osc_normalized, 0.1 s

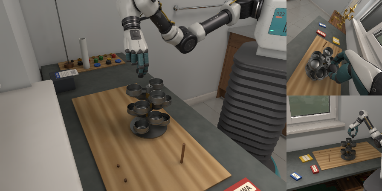R 588 -384 1023, 0 0 -100, 66 75 0, 26, tips 15 26 124, 24 67 125, 6 67 125, -10 43 56, -22 42 51. Base. Camera 1136 -1 1320, -71 -48 -52, -56 83 0

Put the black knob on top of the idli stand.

[0.025, 0.071, 0.000, 0.001, 0.002, 0.059, 0.77, 0.000, -0.006, 0.003, 0.001, 0.006, 0.000, 0.000, 0.000, 0.000, 0.000, 0.000, 0.000, 0.000, 0.000, 0.000, 0.000, 0.000, 0.000]
